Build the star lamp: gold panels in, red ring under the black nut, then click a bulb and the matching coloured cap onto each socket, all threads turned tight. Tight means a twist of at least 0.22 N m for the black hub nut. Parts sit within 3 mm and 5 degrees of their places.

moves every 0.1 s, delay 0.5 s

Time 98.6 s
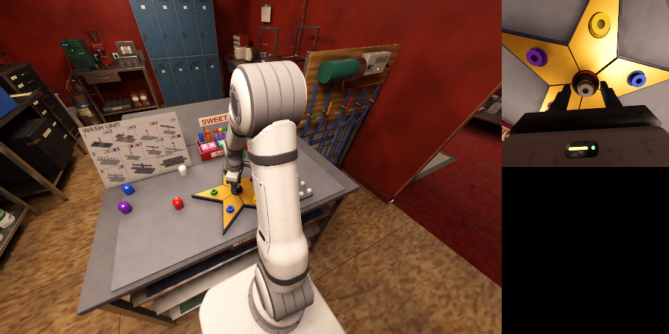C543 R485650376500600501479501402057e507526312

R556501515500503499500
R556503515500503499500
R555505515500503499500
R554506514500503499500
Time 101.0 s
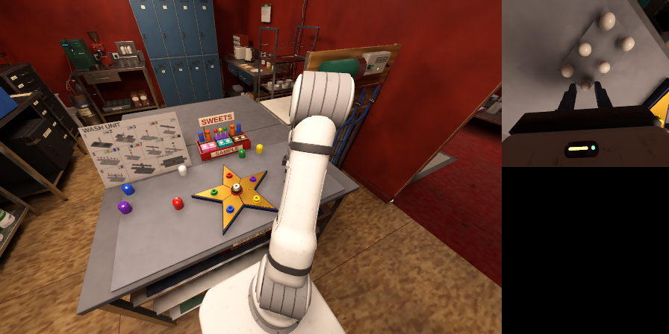C543 R548654393500600500467500406035e531532326

R500500500500500500486
hold
hold
hold
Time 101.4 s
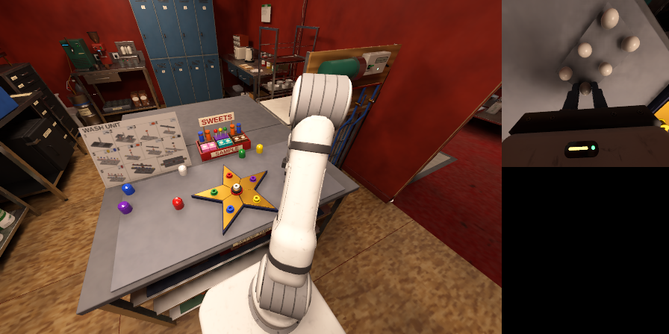C543 R548657393500600500467500406024e531533328

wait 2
R500493500
R498484499500498500500
R487475497500491500500
R474471494500483500500
R461475492500477500500
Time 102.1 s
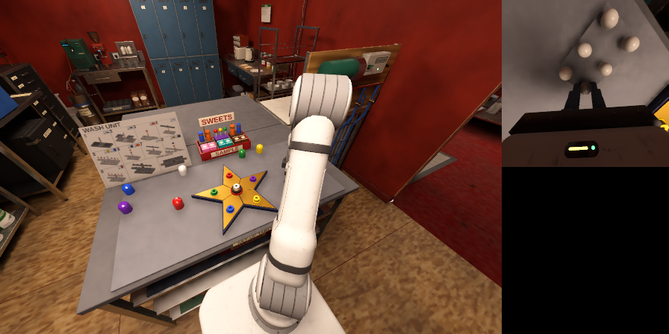C543 R548657393500600500467500406020e531533328

R454481489500475500500
R450486489500475501500
R449489488499475501500
R448491489499475501500
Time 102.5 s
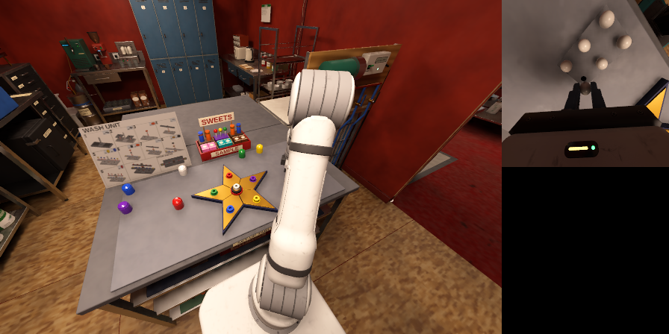C543 R546652392500600500471500404020e530531324

R448493488500475500500
R448494488500475500500
R448496488500475501500
R448497489500475501500
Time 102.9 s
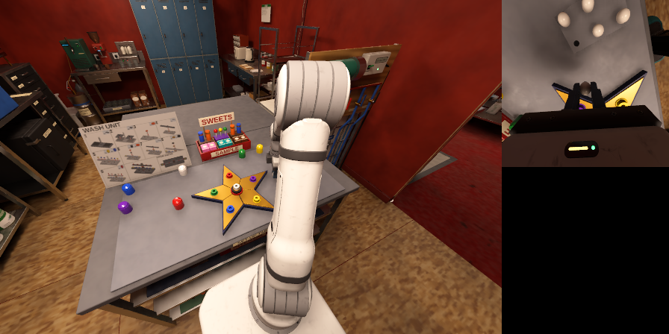C543 R526642388500600500509500400020e522526316

R448498489500475501500
R447498488500475500500
R448499488499475500500
R448501488499475501500
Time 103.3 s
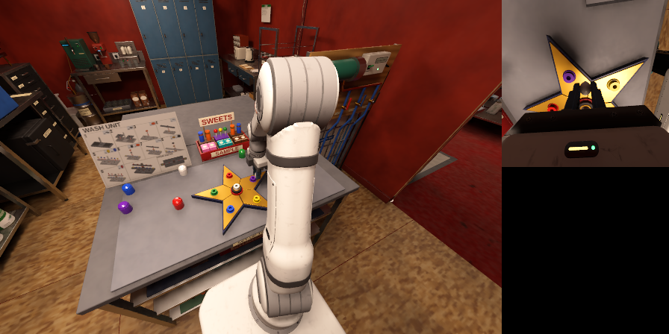C543 R505640384501600500543500410020e515524310

R449502489500476501500
R455503491500479501500
R464503492500483501500
R476504495500488501500
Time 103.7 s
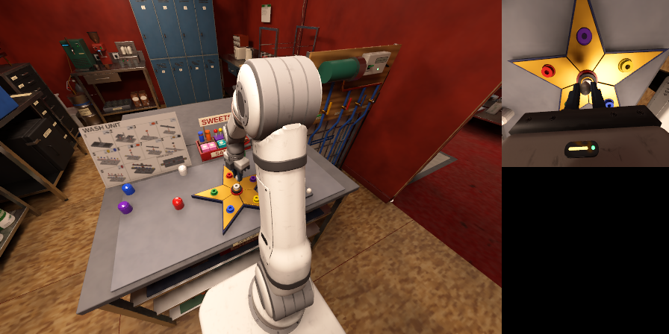C543 R484639379501600501572500431020e509524308

R485504497500492500500
R492503498500496500500
R496502500
hold
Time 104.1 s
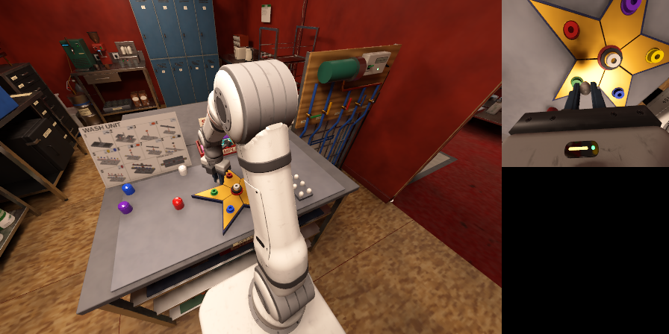C543 R464640375500600500590500457020e502525309

hold
R500500500500499500500
hold
hold
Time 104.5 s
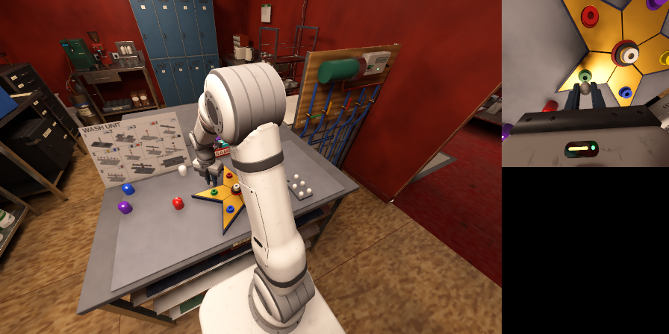C543 R459641373500600500594500466020e498526310

R501508499
R501515499
R501519499499500500500
R500518500
R500516500
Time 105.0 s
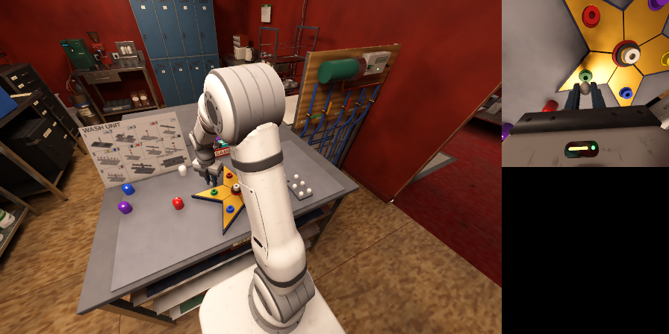C543 R458641373500600500594500467020e498526310

R500515500
R500516500
R500516500
R501515499
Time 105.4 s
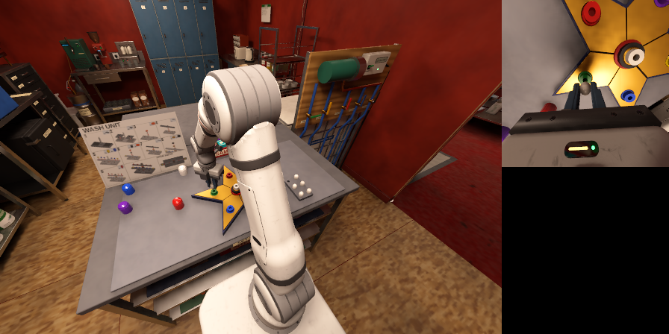C543 R458646373500600500594500467020e496528312

hold
R501515499
hold
R501514499
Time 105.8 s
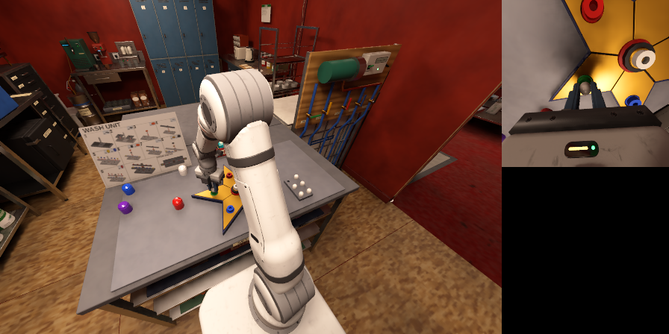C543 R458652373500600500594500467020e494529316

R501508499
R501501499
R501498499
R501497499
R501496499
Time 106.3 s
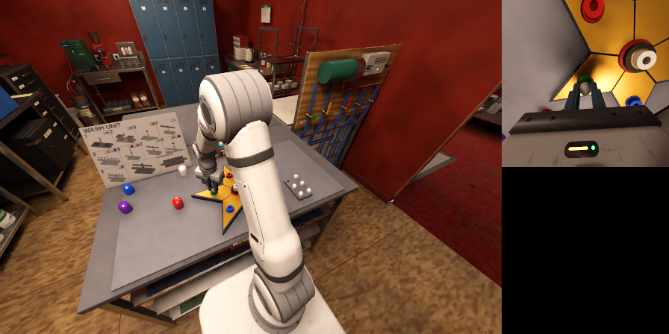C543 R458652374499600500594501467020e494530316

hold
hold
R501496499500500500511
hold
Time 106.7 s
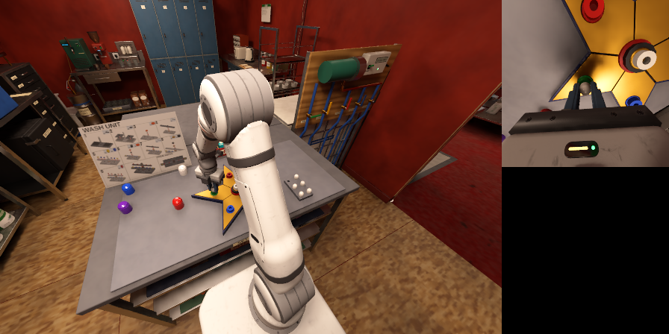C543 R458652373499600500594500467020e495529315

hold
R500498500
hold
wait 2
R501490500
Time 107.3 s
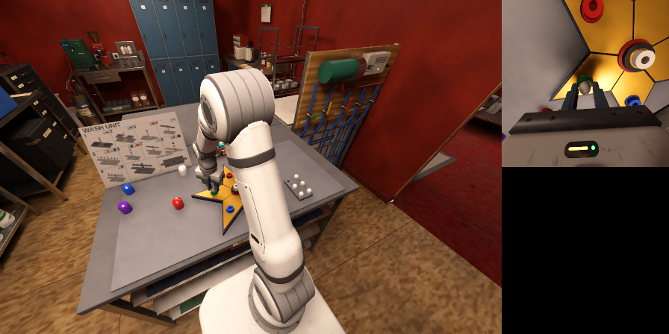C543 R459651373499600500594501467030e495529315

R505480500500501500500
R519477502
R535481503500502500503
R547488505
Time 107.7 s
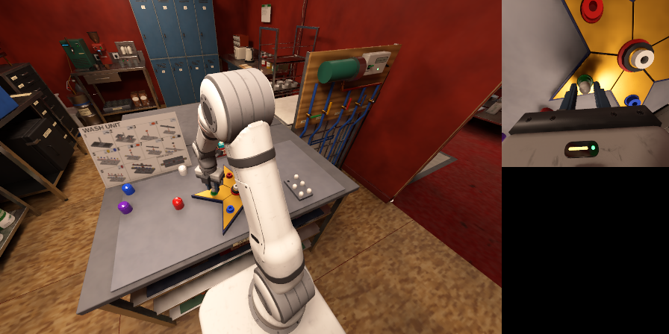C543 R458651373500600500594500467031e495529315

R552493504500502499500
R553497505500502499500
R553499505500502499500
R554500505500502500500
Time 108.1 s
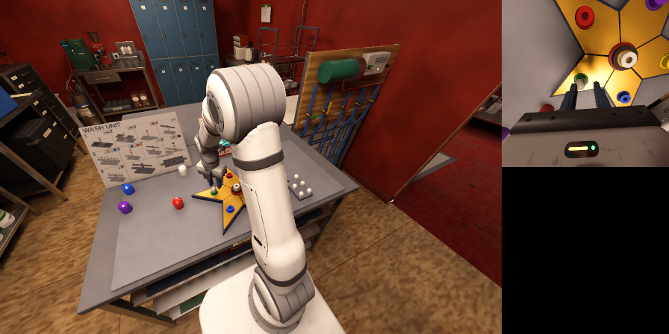C543 R463644374499600500594501466031e498527311

R554500505500502500500
R554501505500502499500
R554502505500502499500
R553504505500502499500
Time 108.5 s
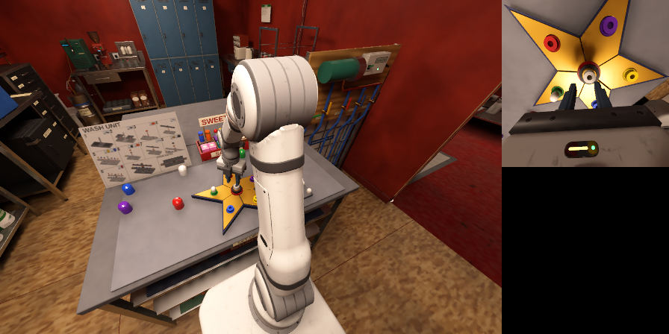C543 R484641376499600500593500463034e507524307

R553504505500502499500
R553505506500502499500
R554505506501502499500
R554506505501503499500
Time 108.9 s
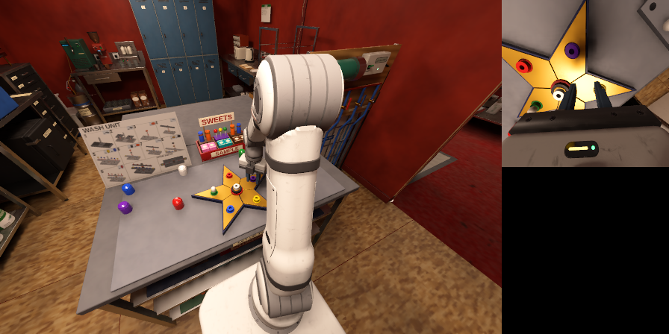C543 R503641377499600500592501461034e514523306

R552507505
R545508504500502499500
R536508504
R524507502
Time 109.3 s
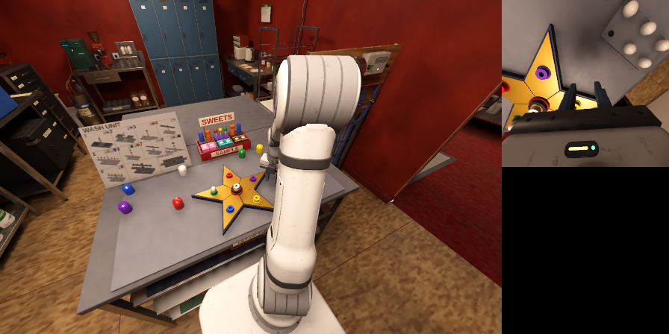C543 R528643379499600500591501458034e521523308

R515505502
R508504501500501500500
R504502501
R501501500
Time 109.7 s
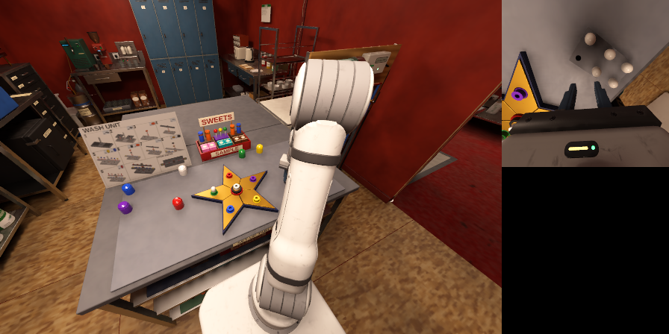C543 R547646381500600500589500455034e528525313

hold
hold
hold
hold
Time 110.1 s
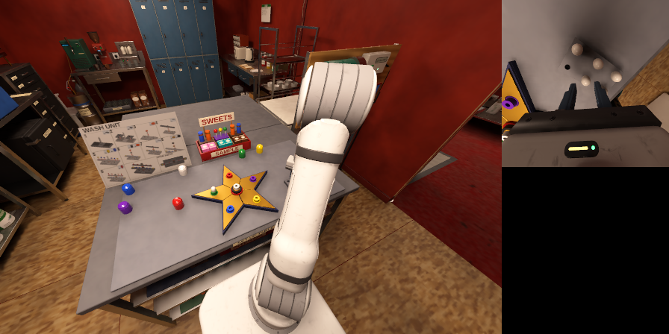C543 R553648381500600500589500455034e531527315

R500509500
R500517499
R500519499
R500514500500500500490
R500511500
R500508500
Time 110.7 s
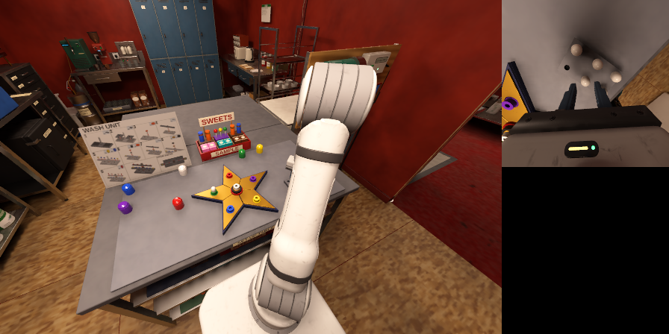C543 R553649382500600500589500454034e532527316

R500504500
hold
hold
R500500500500500500486
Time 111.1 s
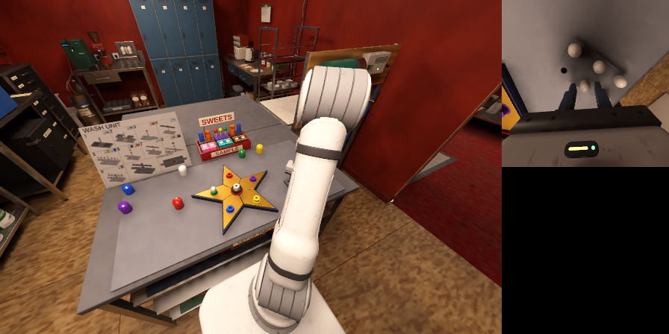C543 R553655381500600500589500454034e533529320

hold
hold
hold
hold
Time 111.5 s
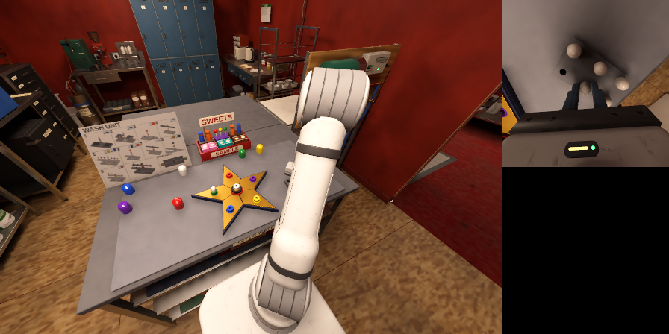C543 R553657381500600500589500454024e533530321

hold
R500493500
R498484500
R488474503
R475470506
R461473509
R453480510
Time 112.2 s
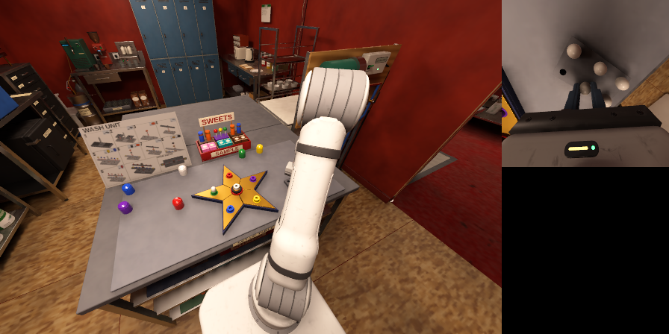C543 R553657381500600500589500454020e533530321

R449486512
R448489512
R447491512
R447493512
